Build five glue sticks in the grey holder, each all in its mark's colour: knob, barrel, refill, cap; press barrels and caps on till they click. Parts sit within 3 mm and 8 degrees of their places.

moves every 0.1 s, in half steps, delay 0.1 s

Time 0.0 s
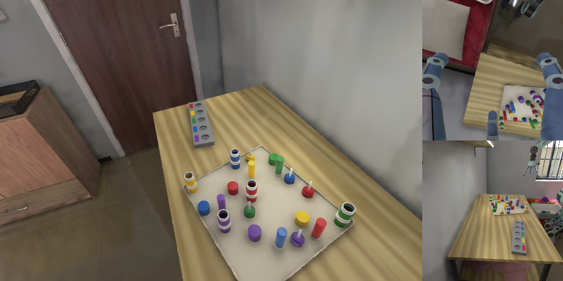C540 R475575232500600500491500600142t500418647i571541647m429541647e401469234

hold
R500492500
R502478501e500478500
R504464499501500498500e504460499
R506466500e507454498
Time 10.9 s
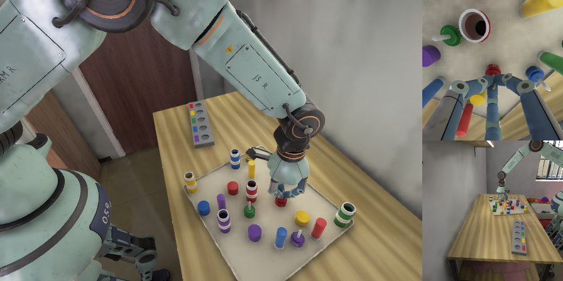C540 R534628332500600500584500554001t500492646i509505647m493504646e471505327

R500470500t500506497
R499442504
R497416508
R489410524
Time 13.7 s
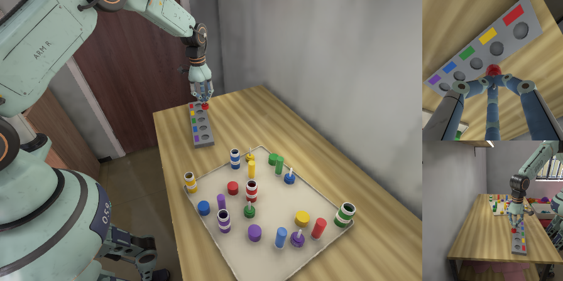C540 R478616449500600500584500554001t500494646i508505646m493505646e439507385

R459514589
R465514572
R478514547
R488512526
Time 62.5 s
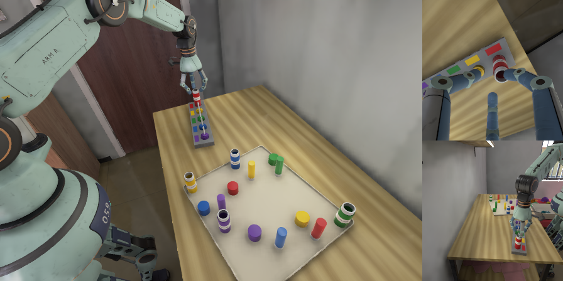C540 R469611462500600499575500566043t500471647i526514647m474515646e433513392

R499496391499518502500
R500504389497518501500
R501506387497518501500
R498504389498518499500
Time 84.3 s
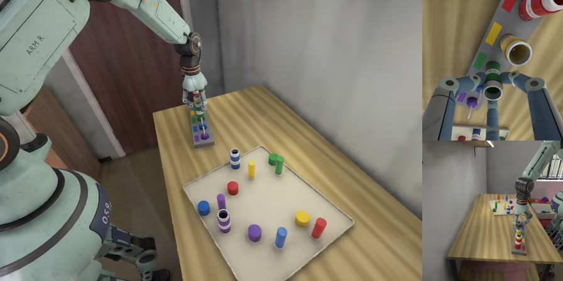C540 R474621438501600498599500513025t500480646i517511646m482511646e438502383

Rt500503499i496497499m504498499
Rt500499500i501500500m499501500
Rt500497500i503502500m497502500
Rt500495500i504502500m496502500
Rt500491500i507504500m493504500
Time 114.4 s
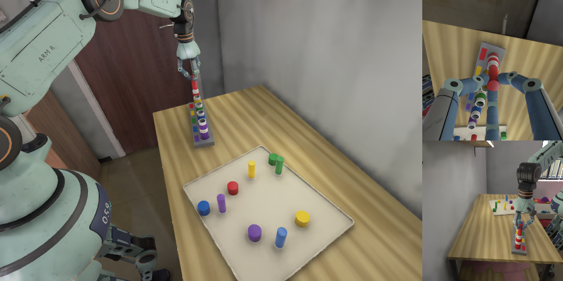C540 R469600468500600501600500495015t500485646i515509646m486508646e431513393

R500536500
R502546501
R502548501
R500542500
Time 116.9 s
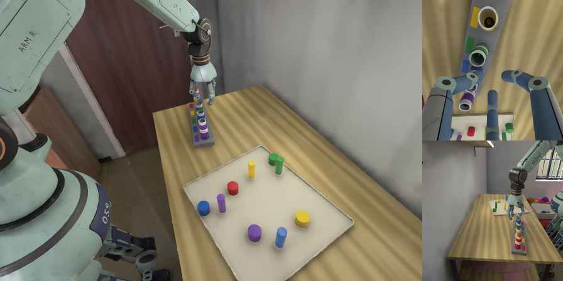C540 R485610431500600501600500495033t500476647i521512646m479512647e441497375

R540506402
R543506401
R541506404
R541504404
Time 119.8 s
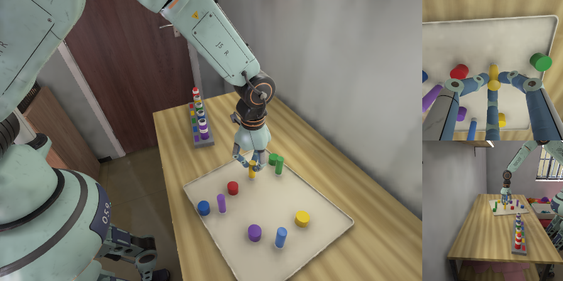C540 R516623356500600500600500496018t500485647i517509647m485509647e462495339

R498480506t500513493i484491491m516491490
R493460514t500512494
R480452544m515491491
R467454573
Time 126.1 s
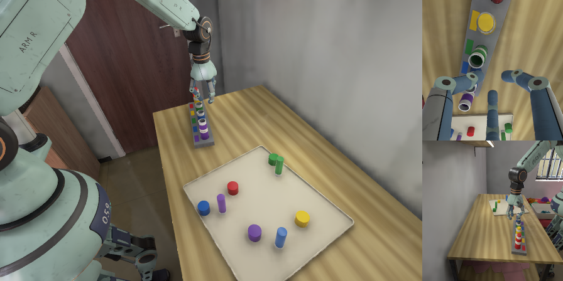C540 R486609432500600501600500495033t500476646i521512646m479513646e441497375

R563506410
R563506408
R563508408
R563508410
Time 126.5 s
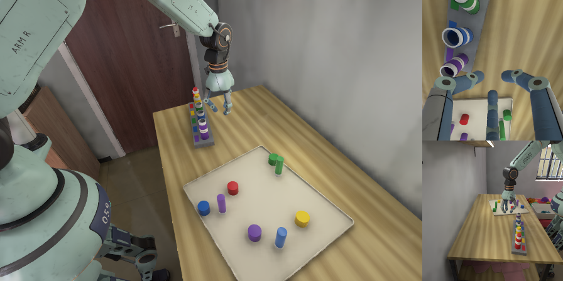C540 R500610412500600501600500496033t500476646i521512646m479513646e449495366

R563506410498500499500
R563506410
R563508408
R563508410
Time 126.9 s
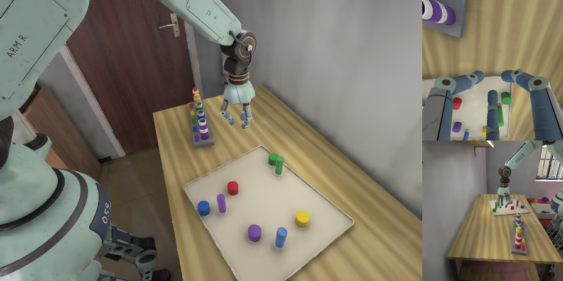C540 R514612392500600501600500495033t500476646i521512646m479513646e456496356

R563506410
R560506411
R563508410
R558510417498500499500
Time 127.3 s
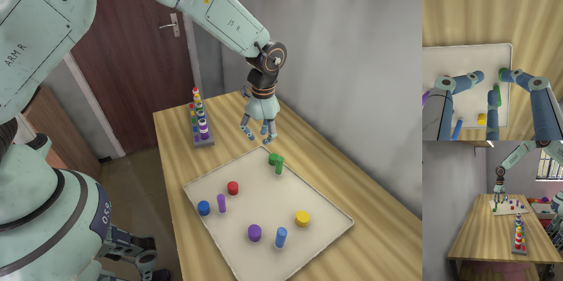C540 R528614372499600501600501495033t500476646i521512646m479513646e463500346

R542514439
R527514461
R514508480
R504502495
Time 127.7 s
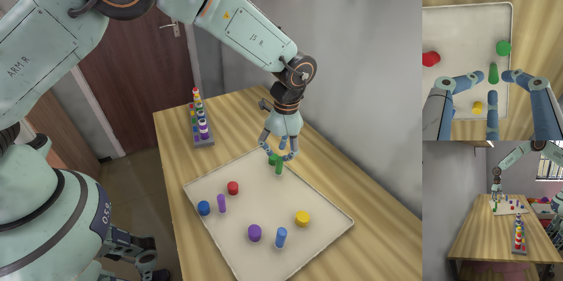C540 R537616358499600500600501496033t500476646i521512646m479513646e469505339

hold
hold
R500512500
R500526500t500505500i497498500m504498500
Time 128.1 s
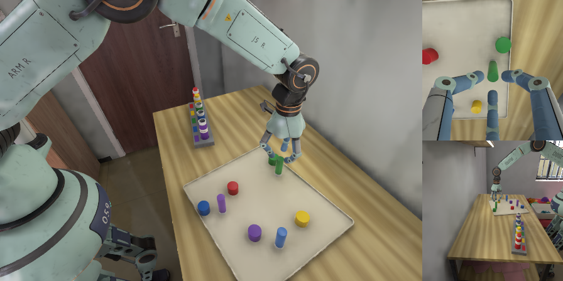C540 R538617358500600500600500496033t500476646i521512646m479513646e469505339

R500530500
R500526500t500505500i497498500m504497500
R500514500t500505500i497498500m504497500
Rt500505500i497498500m504497500
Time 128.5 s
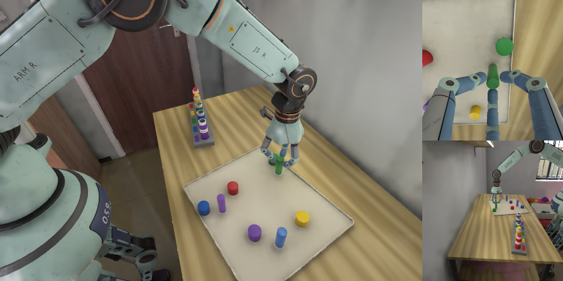C540 R538622357500600500600500495025t500481646i519511646m482511647e470509339

Rt500505500i497498500m504498500
Rt500503500i496498500m502499500
Rt500502499i497499499m504498498
Rt500507496i491495495m510494494
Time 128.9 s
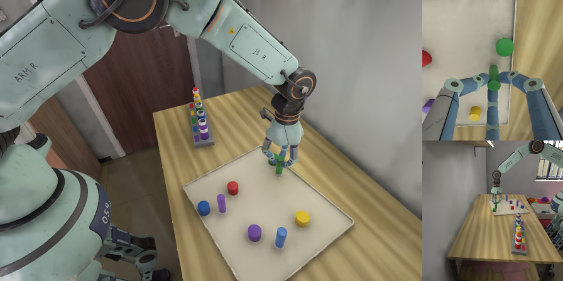C540 R538623357500600500600500495018t500485647i517509647m485509647e471509340

R500498500t500509495i489494494m513492493
R499480502m511493494
R493462508
R476452530
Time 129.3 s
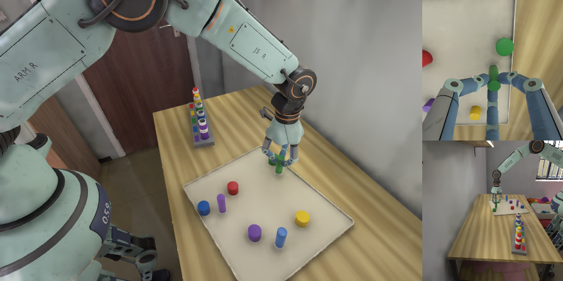C540 R538621358500600500600500495016t500486646i515509646m486508646e470508339

R459448555
R444458571
R439470578
R436476581
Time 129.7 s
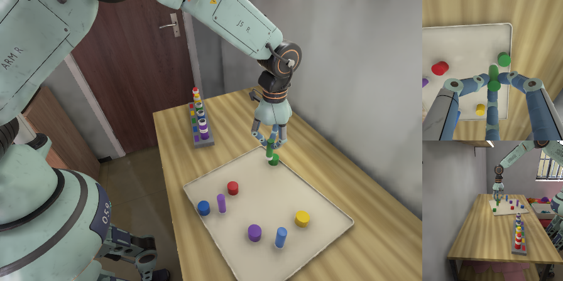C540 R530611368500600500600500495016t500486646i515509646m486508646e463498344

R436478581
R436478581
R436478581i489493494m512494494
R439478580
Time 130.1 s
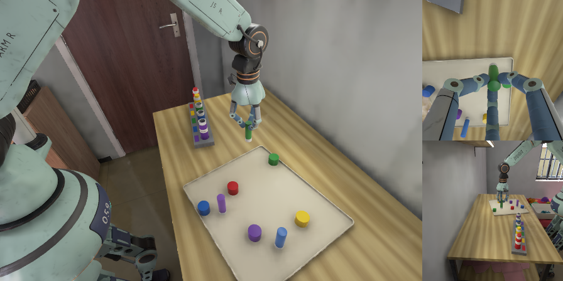C540 R516606386500600499600500496016t500486646i515509646m486508646e455492352

R436480581
R436478581m512493494
R436478581i490494494m511494494
R436480581
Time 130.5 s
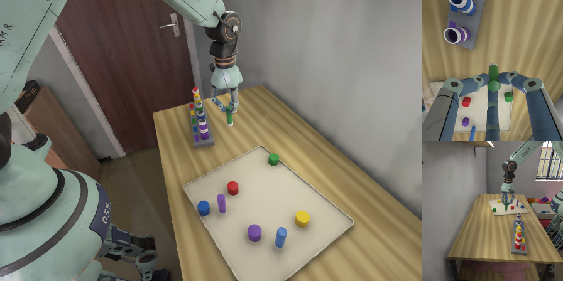C540 R502601403500600500600500495016t500486646i515509646m486508646e446488359

R439480580
R439480580
R436480581i489494495m511493494
R437484579
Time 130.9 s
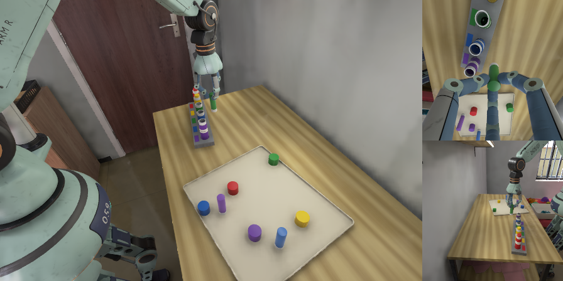C540 R488597421500600499600500495016t500486646i516509645m486508646e439487367

R442490570
R460502551
R477512528
R490510516t500509496i488493494m512493494
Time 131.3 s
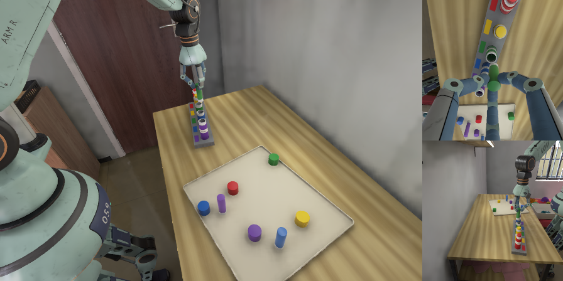C540 R476595436500600499600500495016t500486646i515509646m486508646e434489374

R495504507
R497502501
hold
hold
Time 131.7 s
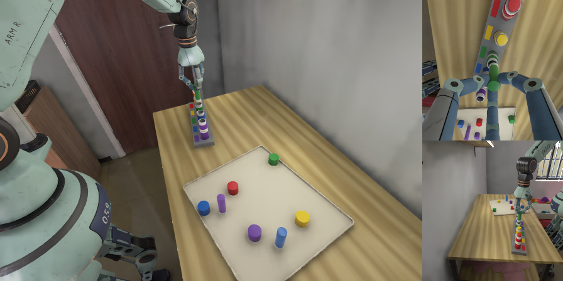C540 R474596438500600500600500495016t500486646i515509646m486508646e433490375

R498506499
R496510499499500502500
R498512499
R500512500
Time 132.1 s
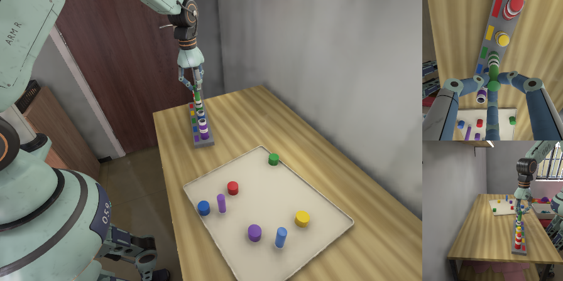C540 R474598437499600499600501495016t500486646i515509646m486508646e433490375

R500512500
R500512500
hold
hold
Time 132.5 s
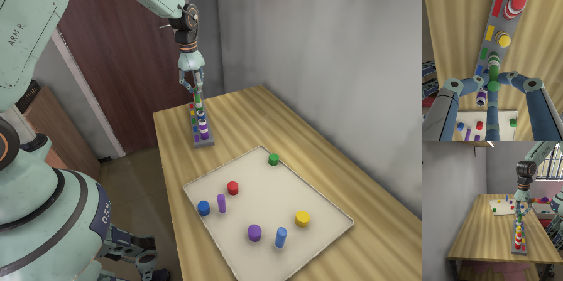C540 R474600437499600499600501495016t500486646i515509646m486508646e434492376

hold
R500518500
R500536500
R500546500
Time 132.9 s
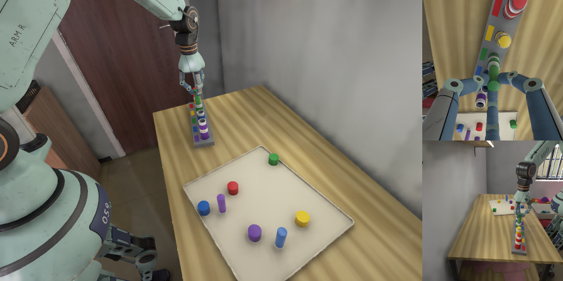C540 R474603437499600499600501495016t500486646i515509646m486508646e434492377

R500546500
R501540498
R501532498t500507497i491495496m509495496
R500518500t500502499i497498499m503498499
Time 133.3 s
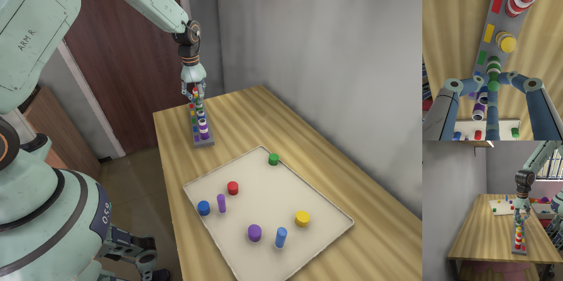C540 R474612437499600499600501495016t500486646i515509646m486508646e436497379

Rt500499500i501500500m499500500
Rt500497500i503502500m498502500
Rt500495500i505503500m496503500
R500500500t500491500i507504500m494504500
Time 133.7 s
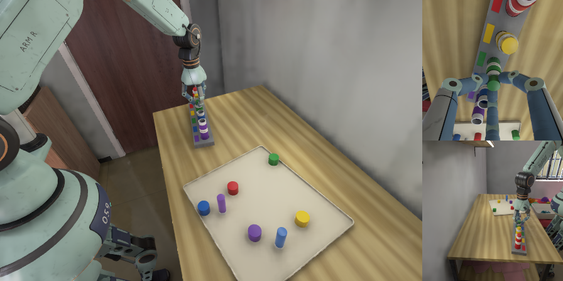C540 R474614437499600499600501495021t500483646i518510646m484509647e437498380

Rt500493500i503502501m495503500
hold
hold
hold
R503484491
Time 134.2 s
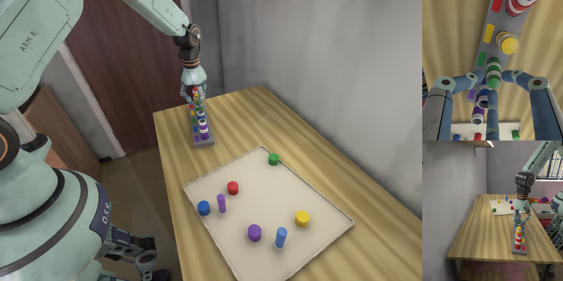C540 R474614437499600499600501495034t500475646i522512647m479512647e437498380

R509470476
R520474446
R531486420
R536494407
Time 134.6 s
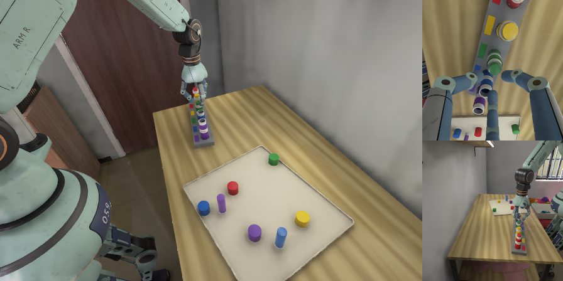C540 R475610433499600500600501496034t500475646i521512647m478512647e437493376

R538500403
R538504403
R538506401
R538506401
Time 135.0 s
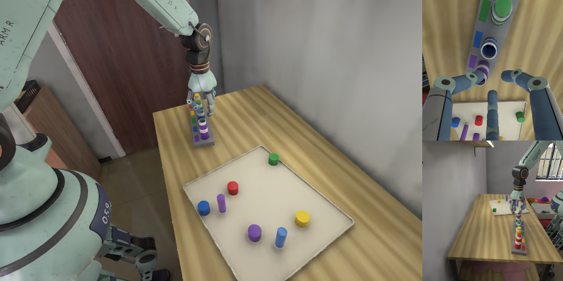C540 R483609413499600500600501495034t500475646i521512647m478512647e441487365

R538504403
R538504403
R538504403
R536506400
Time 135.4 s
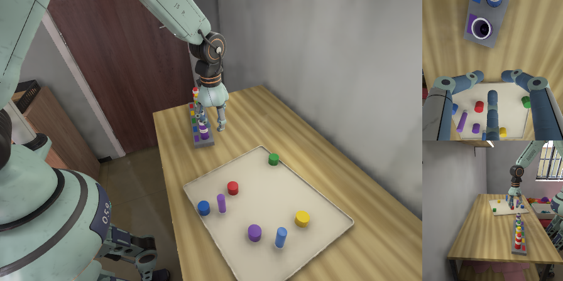C540 R493610389499600500600501496034t500475646i521512647m478512647e445484354

R538506403
R538504401499500497500
R538504401
R536504400
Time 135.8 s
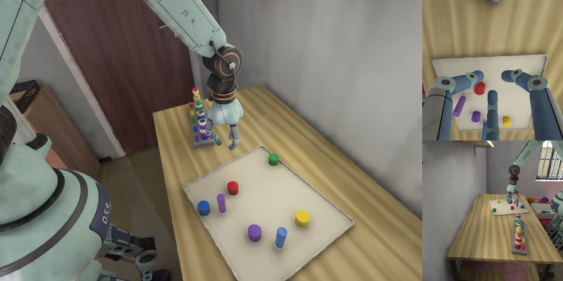C540 R501611367499600500600501496034t500475646i521512647m478512647e450483344

R536506402
R538506403
R538506401
R538504401
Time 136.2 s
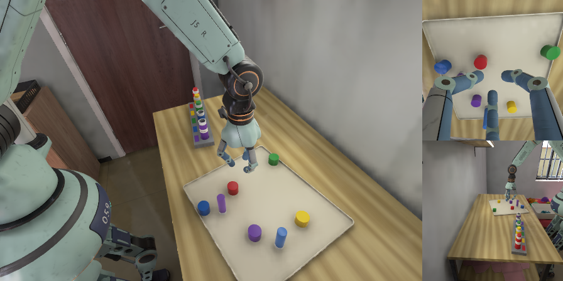C540 R509612345500600500600500495034t500475646i521512647m478512647e454484333

R536504402
R538504401
R538506401
R534508406
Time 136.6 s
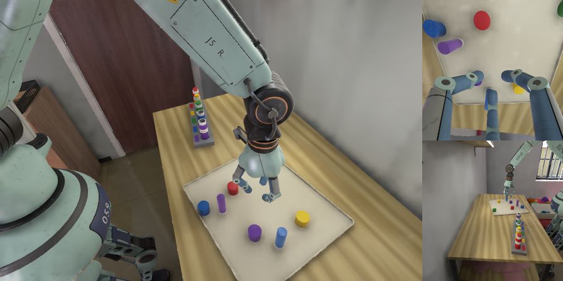C540 R518613324500600500600500495034t500475646i521512647m478512647e459487322

R532510414
R526512435
R516514457
R508508479
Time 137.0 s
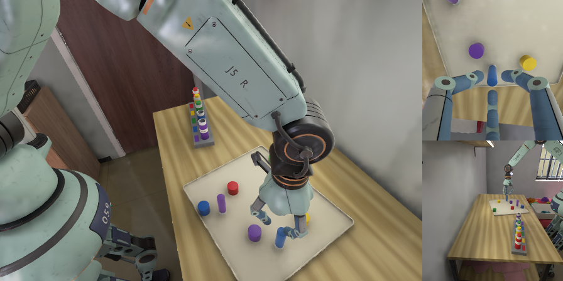C540 R525616306499600500600501495034t500475646i521512647m478512647e463493313

hold
hold
R499512502
R499526502t500505500i496497500m505497500
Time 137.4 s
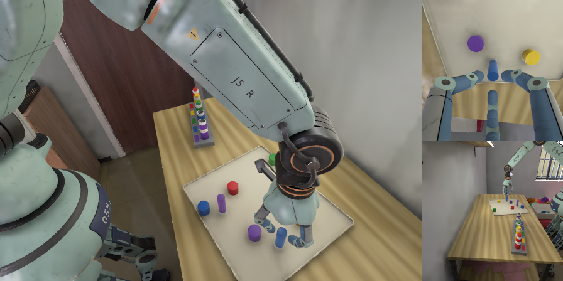C540 R526617303500600500600500495034t500475646i521512647m478512647e464494312

R499530502
R499526502t500505500i495497500m505497500
Rt500505500i495498500m505497500
R500504500t500505500i495498500m505497500
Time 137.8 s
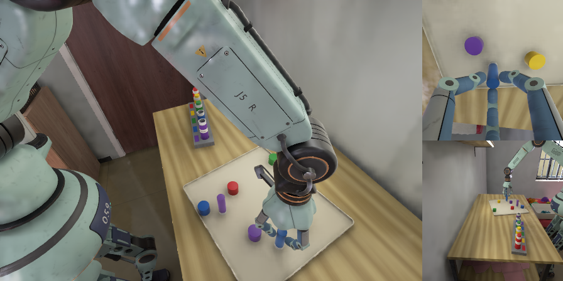C540 R526622303500600500600500495025t500480646i518510647m482510647e466497312

Rt500505500i495497500m505497500
Rt500502499i496497498m504498498
Rt500507496i490494494m510494494
Rt500512494i484491490m516491490
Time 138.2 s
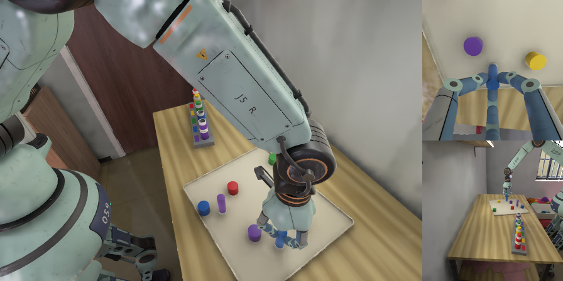C540 R526623303500600500600500495018t500483647i515508648m486508648e466497312

R499498502t500513493i483491490m516491490
R498480506t500512494i484491491
R495462513
R485456541
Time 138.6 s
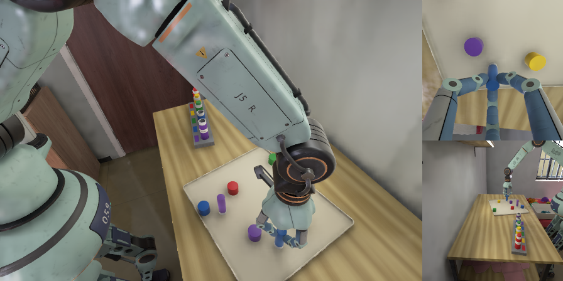C540 R525621304500600500600500495016t500484646i514508646m486508646e466496312

R471458573
R463466589
R461474594
R462480597
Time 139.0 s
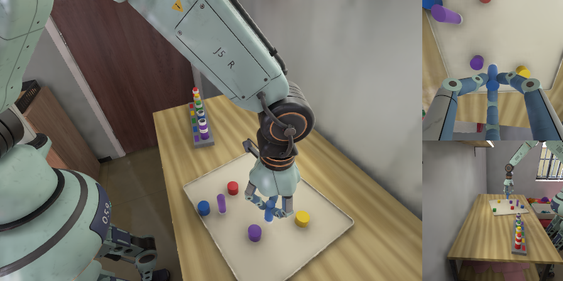C540 R520612317500600499600500495016t500484646i514508646m486508646e459487319

R462480597502500501500
R460480596
R460480596
R460480596
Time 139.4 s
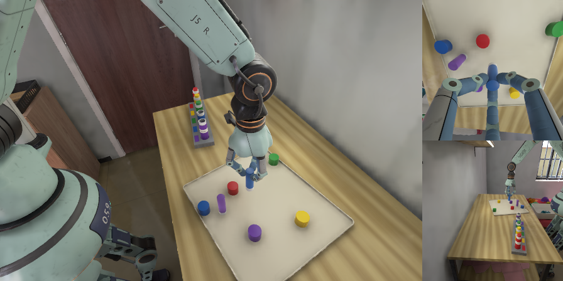C540 R511608339500600500600500495016t500484646i514508646m486508646e452482330

R462480599
R460480596
R461480594
R460480596
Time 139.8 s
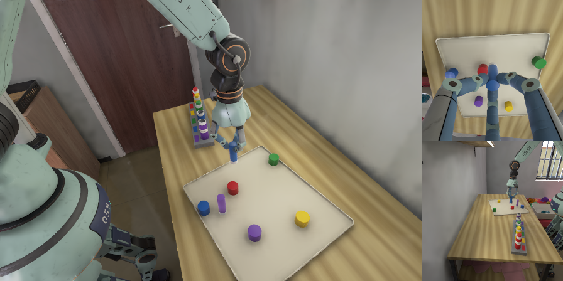C540 R502603360500600499600500495016t500484646i514508646m486508646e446478339

R462480597
R462480599
R460480596
R461480594
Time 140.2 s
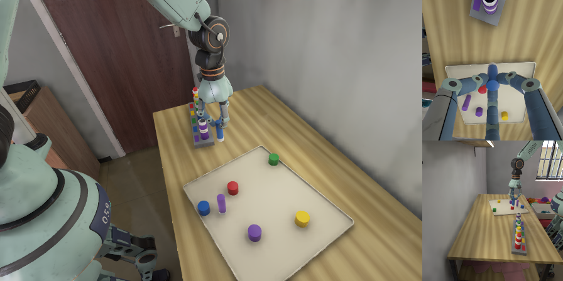C540 R493599382500600499600500495016t500484646i514508646m487508646e440477348

R461480594
R460480596
R460482596
R461490594
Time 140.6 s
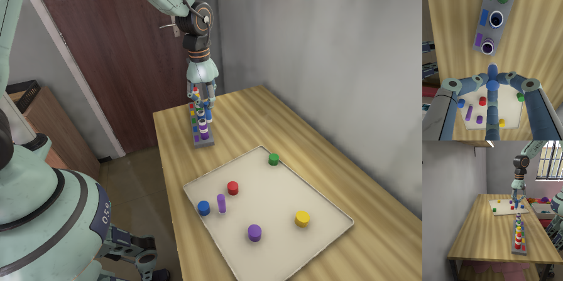C540 R485594403500600499600499495016t500484646i514508646m487508646e435478356

R464500587
R476510559
R489518530
R495516513
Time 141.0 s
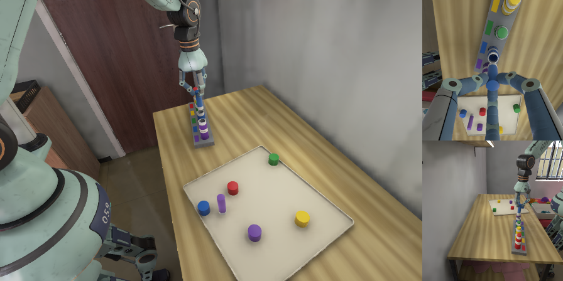C540 R477594420500600499600500495016t500484646i514508646m487508646e433482365

R498508506
hold
hold
hold
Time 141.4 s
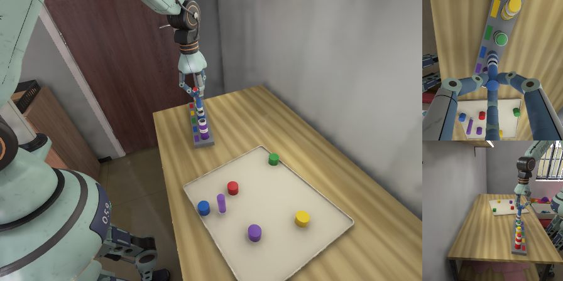C540 R477596422500600500600500496016t500484646i514508646m487508646e434483367

hold
R500506500
R500510500
R500510500
R500510500
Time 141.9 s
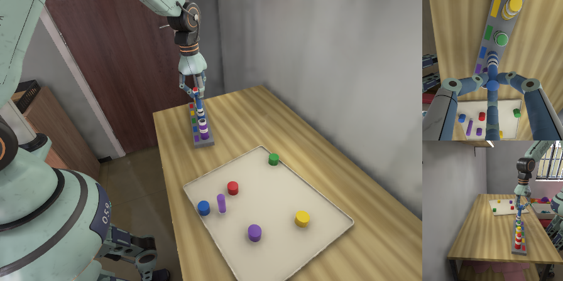C540 R477597422500600500600500496016t500484646i514508646m487508646e434483367

R500514500
R500514500
hold
R500502500
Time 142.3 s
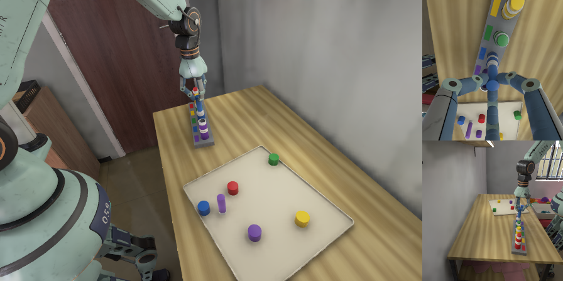C540 R477600422500600500600500495016t500484646i514508646m487508646e435485368

hold
hold
R500516500
R500534500
R500546500
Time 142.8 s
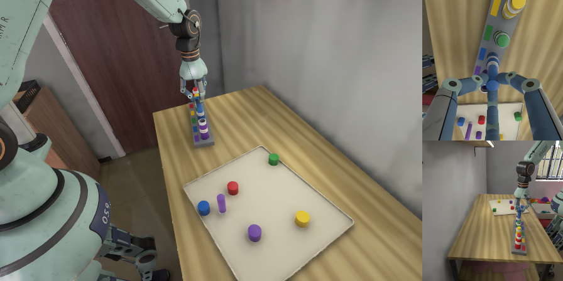C540 R476603422500600500600500496016t500484646i514508646m487508646e435485368

R500548500
R500542500
R500532500t500509496i488493493m512493494
R500516500t500503499i496498498m504498498
